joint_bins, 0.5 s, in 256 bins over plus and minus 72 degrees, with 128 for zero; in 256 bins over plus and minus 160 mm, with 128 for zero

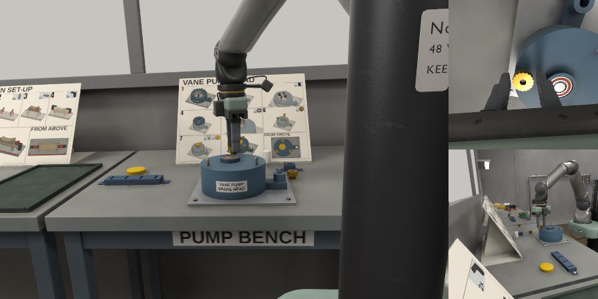R joints -27 35 0 83 0 62 101, 558 270 98, 0 0 -100, -96 -28 0, 35. Torso joints 477. Camera -237 225 272, 97 9 -22, 8 -100 -4

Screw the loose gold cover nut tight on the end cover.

145 130 154 128 111 129 26 81 128
